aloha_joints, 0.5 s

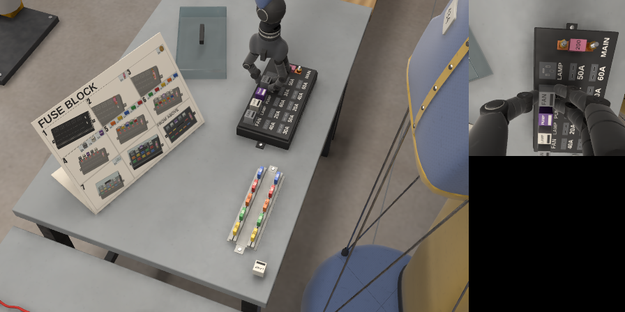R joints 84 65 -123 125 -58 -23 -20, 478 -385 74, 0 1 -100, -96 28 1, 23, tips 0 -23 176, 15 22 178, -15 22 178. Torso joints 941. Base. Camera 462 737 1251, 6 -58 -81, -99 -10 0
[1.461, 1.129, -2.138, 2.173, -1.012, -0.394, -0.349, 0.15, 0.000, -0.023, 0.176, 0.015, 0.022, 0.178, -0.015, 0.022, 0.178, 0.941, 0.000, 0.000, 0.000]

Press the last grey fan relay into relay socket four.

[1.432, 1.117, -2.140, 2.148, -0.985, -0.405, -0.368, 0.05, 0.000, -0.004, 0.168, 0.015, 0.005, 0.172, -0.015, 0.007, 0.173, 0.941, 0.000, 0.000, 0.000]
